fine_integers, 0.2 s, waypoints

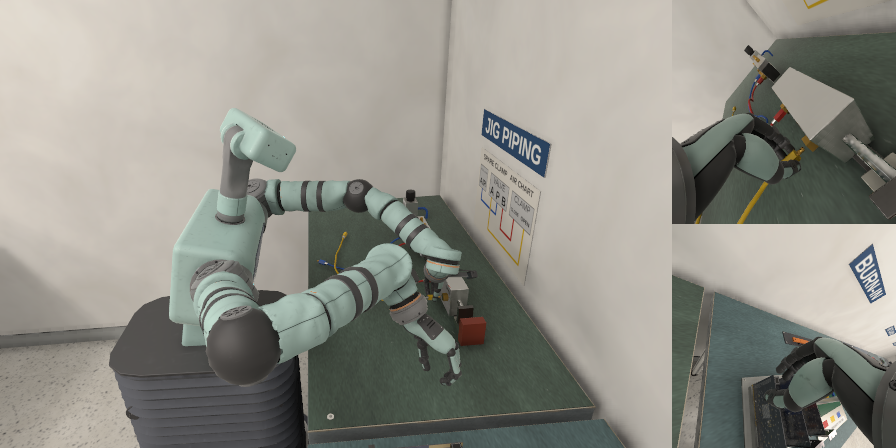R 491 -365 214, 0 0 -100, 71 -70 0, 25, tips 13 20 105, 17 58 105, 3 58 105. L 602 60 59, 0 0 -100, 4 -100 0, 10, tips 13 -27 104, 18 -49 105, 3 -50 105. Base. Camera 316 -907 781, 2 90 -44, 100 -5 -5
49056,-36477,21387,-28944,-12133,63,2479,1273,2049,10467,1747,5805,10500,346,5770,10506,60166,5959,5877,31387,647,-69,969,1339,-2748,10400,1795,-4943,10530,310,-5011,10476,0,0,0

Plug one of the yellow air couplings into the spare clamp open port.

49091,-36511,21351,-28962,-12228,71,2444,1228,2085,10429,1759,5822,10485,350,5799,10578,60634,6029,5610,31381,553,11,0,1567,-4122,9916,1730,-4092,10234,410,-4511,10276,-3,-45,-5
